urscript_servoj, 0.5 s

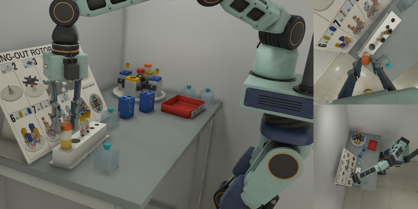R joints -61 66 -36 53 35 70 64, 493 478 118, 0 0 -100, -55 -84 0, 31. Torso joints 398. Base. Camera -4 1139 468, 33 -88 -33, -92 -38 9
servoj([-1.0643, 1.1579, -0.6335, 0.9214, 0.6158, 1.2195, 1.1168])
rq_move(197)
set_torso([0.398])
set_base([0.000, 0.000, 0.0000])

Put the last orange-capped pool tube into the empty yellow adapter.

servoj([-1.0600, 1.0457, -0.6503, 0.9174, 0.5703, 1.3270, 1.1204])
rq_move(205)
